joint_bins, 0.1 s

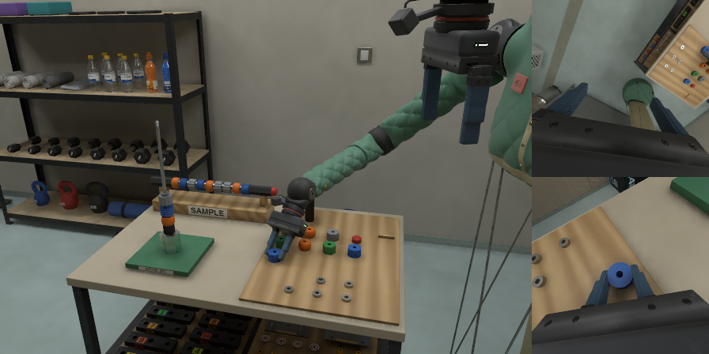R joints 30 40 -54 101 -129 43 -5, 766 -109 809, 45 55 -71, 77 -64 0, 37. L joints 142 76 -124 122 108 -98 44, 574 445 1343, 0 0 -100, 0 -100 0, 110. Torso joints 811. Base. Camera 861 1014 1503, -6 -93 -37, -100 7 -2

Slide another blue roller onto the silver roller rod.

128 128 128 129 128 128 128 64 128 128 128 128 128 128 128 255 128 128 128 128
